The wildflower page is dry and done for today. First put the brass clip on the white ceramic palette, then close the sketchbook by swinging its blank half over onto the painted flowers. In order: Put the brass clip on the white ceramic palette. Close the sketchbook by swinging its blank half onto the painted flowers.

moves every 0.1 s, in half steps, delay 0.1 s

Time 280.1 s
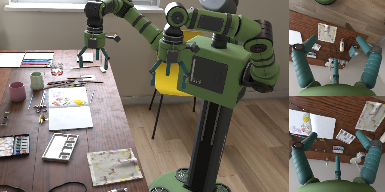C529 R462643556500600500584500446102e484595622 L531623488500600500584500446102e599581496

hold
R500504500 L500504500
R500516500e500516500 L500516500e500516500
R500534500e500534500 L500534500e500534500
R500554500e500552500 L500552500e501550498
R500566500e497560501 L500566500e503556497
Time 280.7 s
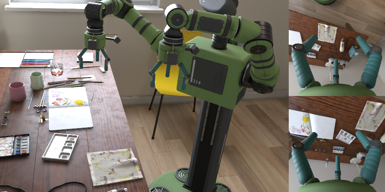C529 R462645556500600500584500446102e483598622 L531626488500600500584500446102e599583496

R500564500e497560501 L500564500e501556496
R500560500e499556502 L500560500e501556498
R500554500e500554500 L500554500e500554500
R500554500e500554500 L500554500e500554500
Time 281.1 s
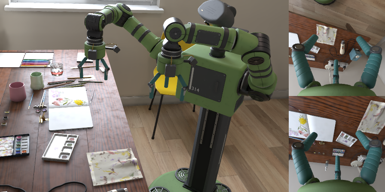C529 R462656556500600500584500446102e483607622 L531636488500600500584500446102e599593496

R500552500e500554500 L500552500e500554500
R500546500e503552499 L500546500e499554502
R500534500e503542497 L500534500e496546505
hold
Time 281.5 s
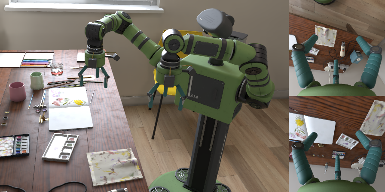C529 R462664556500600500584500446102e483616622 L531645488500600500584500446102e599602496

hold
hold
hold
hold
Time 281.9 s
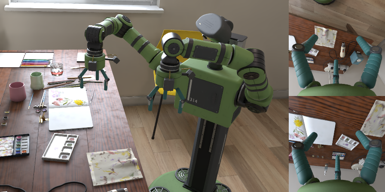C529 R462666556500600500584500446102e484619622 L531647488500600500584500446102e599605496

hold
R495500503
R487500507497504501500
R475500513494508500500
R462500521491510501500e501518523
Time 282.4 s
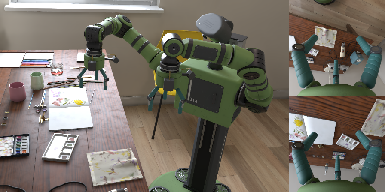C529 R461666556500600499584500445102e483620622 L531647488500600500584500446102e599605496

R449500530487514500500e501522530
R438502537485516501500e502528534
R429508545485518501500e499536537
R423516551483520501500e496546539
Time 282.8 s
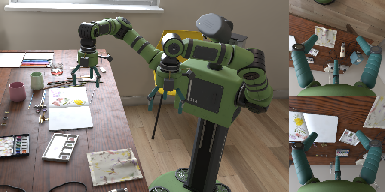C529 R452666561499600492579496439102e483623627 L531647488500600500584500446102e599605496

R419526558483522501500e494552538
R416536559482522498500e491562535
R416548561484522497500e490568531
R417560558484520497500e483574520
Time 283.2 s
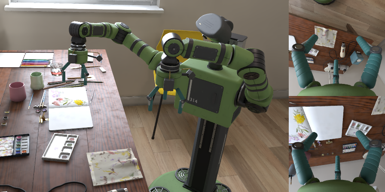C529 R439671571498598481571488431102e483632633 L531647488500600500584500446102e599605496

R419572552487518496500e485576514
R423584543489516494500e480578502
R429592532493512496500e478574491
R438596518497508495500e473574479
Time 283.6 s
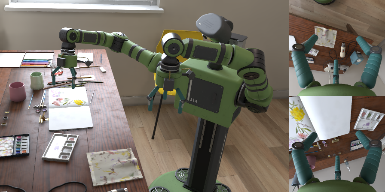C529 R425683579499596473563480425102e480644636 L531647488500600500584500446102e599605496

R444596505e472568470
R450592493503500497500e470562457
R454586481504498499500e470554449
R457574472508494501500e469548440
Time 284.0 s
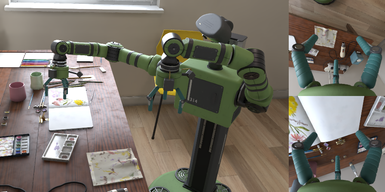C529 R416698580501596473561478424102e475656631 L531647488500600500584500446102e599605496

R459562464511492504500e472532437
R462546461513490506500e472516435
R462528461516488509500e477502434
R463514463515488511500e478494436
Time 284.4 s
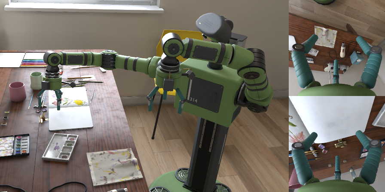C529 R409709575501598478565483426102e471663621 L531647488500600500584500446102e599605496

R462500467517488514500e483488440
R465492472517490514500e488486446
R465484476516492516500e490484453
R471478480515492513500e492482458
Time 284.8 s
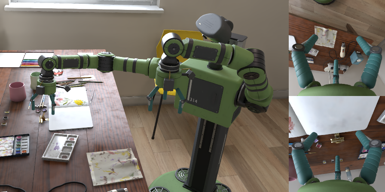C529 R403709569495599487570494429102e468661610 L531647488500600500584500446102e599605496

R473476485513494512500e494480465 Le501498498
R478478489510494509500e499482470
R482482492508496509500
R489486496
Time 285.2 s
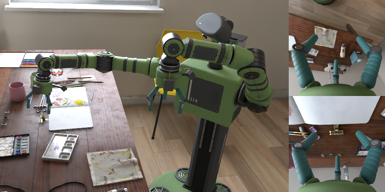C529 R399705567489599494573504432102e467658603 L531647488500600500584500446102e599605496

hold
R498496499501500503500
hold
hold
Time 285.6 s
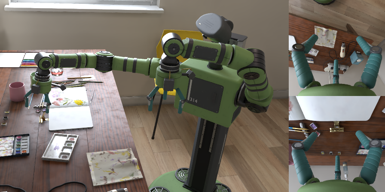C529 R398704566487599496573507432102e466657601 L531647488500600500584500446102e599605496

hold
R500508500500502500476
R500514500500504500460
R500520500500504500460
R501524498498504499460
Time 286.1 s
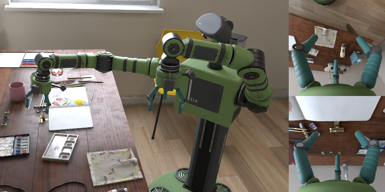C529 R398705566486599496573507432091e466658602 L531647488500600500584500446102e599605496

R501532498498504499474
R501538498
R500538500
R500534500
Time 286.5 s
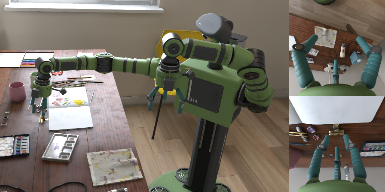C529 R398710566487599496571507430042e466659602 L531647488500600500584500446102e599605496

R500524500
R500512500
hold
R500500500500500500460
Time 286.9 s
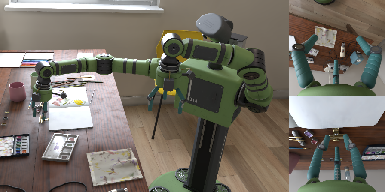C529 R398714566487599495571506430042e466661603 L531647488500600500584500446102e599605496

R500500500500500500460
R500500500500500500460
R500500500
hold
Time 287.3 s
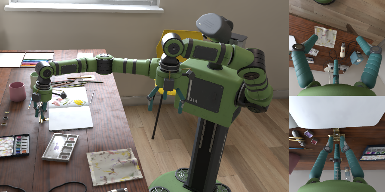C529 R398714566487599495571506430019e466661603 L531647488500600500584500446102e599605496

hold
R489496496
R480490496
R481466494
R492444491
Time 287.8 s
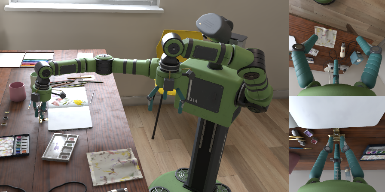C529 R397714566487599495571506430019e466661600 L531647488500600500584500446102e599605496

R513428473500506500500
R535434450502512501500
R553454420500518500500
R564476403500522500500e499492489
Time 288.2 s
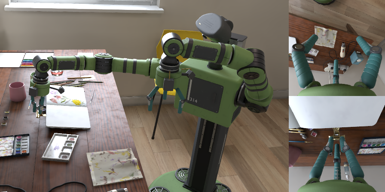C529 R397704562487599496569506428019e466657597 L531647488500600500584500446102e599605496

R572490393500526500500e502494482
R576496392500526500500
R576498392500528500500
R574500393500528500500
